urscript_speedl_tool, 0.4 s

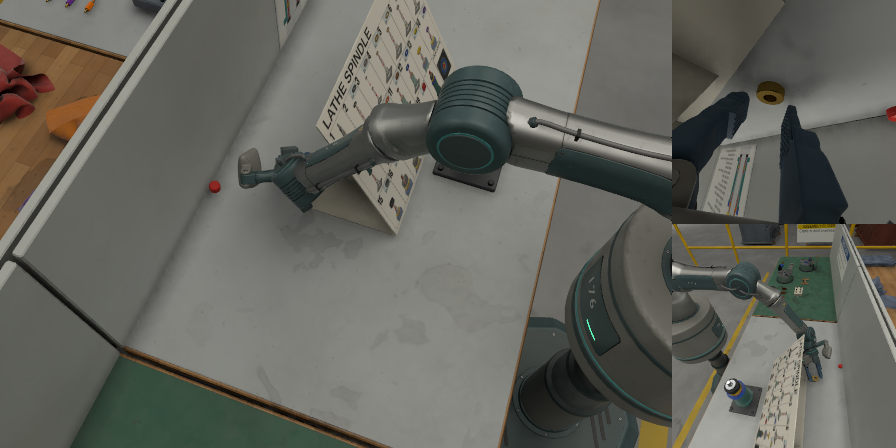R -105 1080 708, -19 75 64, -98 -11 -17, 43. Base. Camera 1116, 0 89 46, 100 -1 0

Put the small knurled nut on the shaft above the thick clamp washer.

speedl(in_tool([0.006, -0.007, 0.010, 0.00, 0.00, 0.00]), a=5)
rq_move(133)
set_base([0.000, 0.000, 0.000])
